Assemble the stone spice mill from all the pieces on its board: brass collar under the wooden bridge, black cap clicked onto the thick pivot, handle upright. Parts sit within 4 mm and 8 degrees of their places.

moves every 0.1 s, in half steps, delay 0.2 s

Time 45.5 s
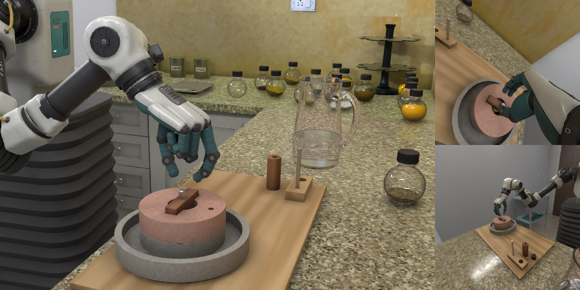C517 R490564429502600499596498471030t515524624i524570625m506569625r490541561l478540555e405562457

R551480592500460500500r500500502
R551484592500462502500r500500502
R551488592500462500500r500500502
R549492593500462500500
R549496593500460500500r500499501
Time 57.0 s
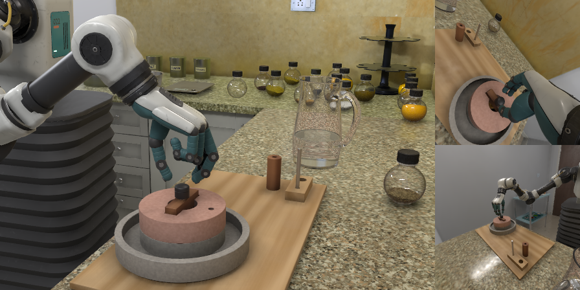C517 R487564424500600500600500504029t515525624i524569626m506569625r490541565l478540558e399555449

Rt500470499i493529498m500476461
Rt501473497i493524496m501486459
Rm501495474l500500501
Rt500493498
Rm500500496
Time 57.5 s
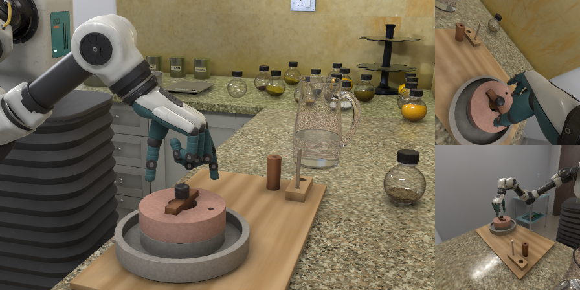C517 R487564424500600500600500504063t515495625i518601625m506544586r490540566l479539559e399555449

hold
R504490509t500516502i499488502m500500499
R518482522
R539476542t500513500i500487500
R560478561t500508500i500489500
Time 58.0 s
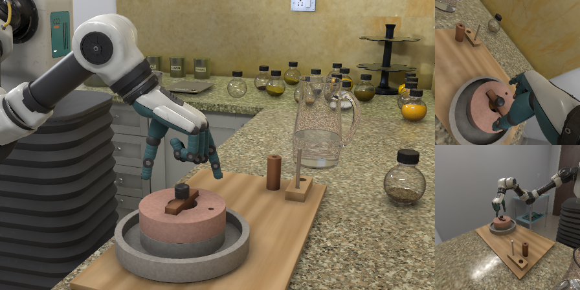C517 R488564425500600500600500504059t515497625i515598626m506544574r490540566l478539560e400555449

R574482577t500510500i500489500
R580488581t500513500i500488500
R580490583i500489500
R578492584t500509500i500488500
R578494584t500508500i500488500
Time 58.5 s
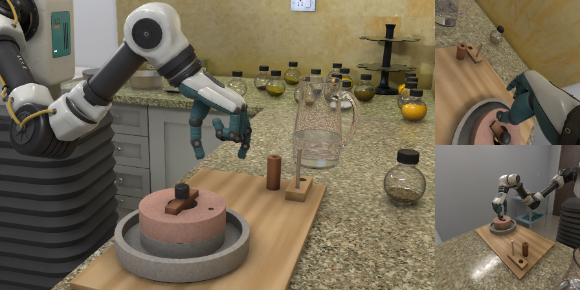C517 R504560441500600500600500504031t515515625i515579625m506543574r490540566l478539560e421559464

R578498582t500509500i500489500
R580500583t500509500i500494500
R580502581t500505500i500497500
R579504580t500502499i500497499
R577508578t500502500i500499500
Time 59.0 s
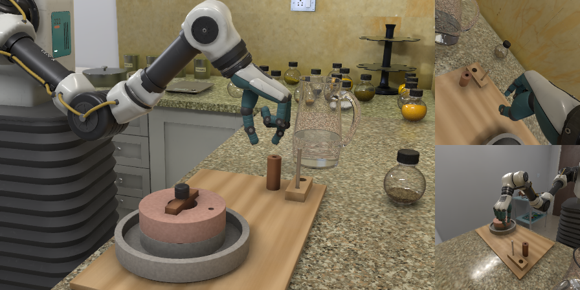C517 R524560461500600500600500504011t515528625i515564626m506543574r490540566l478539560e441556486

R562512567
R545518549t500501500
R523514527
R509506512
hold
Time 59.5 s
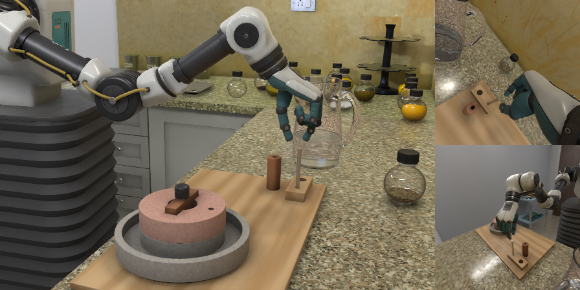C517 R540564477500600500600500505008t515530625i515563626m506543574r490540566l478539560e450550501

hold
hold
R499508502
R498518500
R498526500
R498524500t500505500i501494500
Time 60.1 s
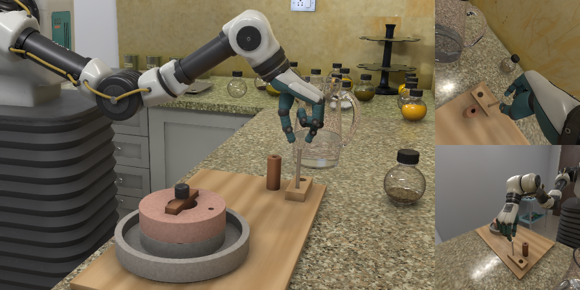C517 R541565477500600500600500504008t515530624i515563626m506543574r490540566l478539560e450550502

R497526503
R497522503t500505500i501493500
R499512502t499505500i500494500
Rt499505500i500494500
Rt500502499
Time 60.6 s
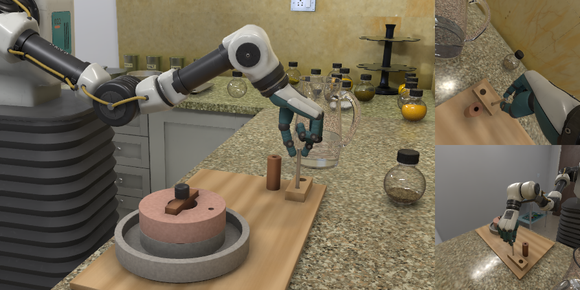C517 R541572477500600500600500504000t515535624i516557626m506543574r490540566l478539560e449553502

Rt501506497i501491496m500500499r500500499l501500499
Rt502512495i502488495m500500497r500500497l501500497
Rt502516495i502489495
Rt502514496i501494497m500500497r500500497l501500497
R499494502t502509498i501498499m500500497r500500497
